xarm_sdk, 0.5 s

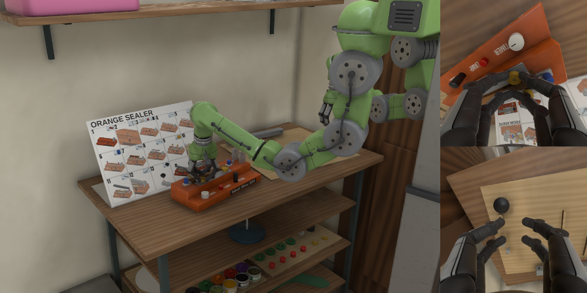R 421 -358 136, 0 0 -100, 43 90 0, 28, tips 18 -22 146, 18 22 146, -18 22 147, -18 -22 147. L 554 278 82, 23 -17 -96, 56 83 -1, 13, tips 20 14 144, 18 -15 145, -18 -5 145, -18 3 145. Base. Camera -372 1157 716, 64 -67 -38, -73 -69 -1
right.set_servo_cartesian([420.9, -357.5, 135.6, -180.0, -0.1, 154.7])
right.set_gripper_position(189)
right.move_thumb(18.4, -21.7, 146.3)
right.move_index(18.4, 22.3, 146.4)
right.move_middle(-18.4, 22.0, 146.8)
right.move_ring(-18.4, -22.0, 146.6)
left.set_servo_cartesian([553.8, 278.2, 82.5, -179.6, 16.5, 145.7])
left.set_gripper_position(88)
left.move_thumb(19.7, 14.5, 144.3)
left.move_index(18.4, -14.6, 144.6)
left.move_middle(-18.4, -5.5, 145.0)
left.move_ring(-18.4, 3.4, 145.0)
base.move(0.0, 0.0, 0.0)

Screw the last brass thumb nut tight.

right.set_servo_cartesian([421.8, -358.1, 135.0, -180.1, -0.2, 154.7])
right.move_thumb(18.4, -22.0, 146.2)
right.move_index(18.4, 22.4, 146.1)
right.move_middle(-18.4, 22.7, 147.0)
right.move_ring(-18.4, -22.0, 146.7)
left.set_servo_cartesian([555.0, 277.7, 82.5, -179.5, 16.5, 145.7])
left.set_gripper_position(0)
left.move_thumb(18.5, -15.8, 127.9)
left.move_index(18.4, 27.8, 117.2)
left.move_middle(-18.4, 38.0, 109.0)
left.move_ring(-18.4, -40.1, 108.0)
base.move(-0.2, -0.1, 0.0)
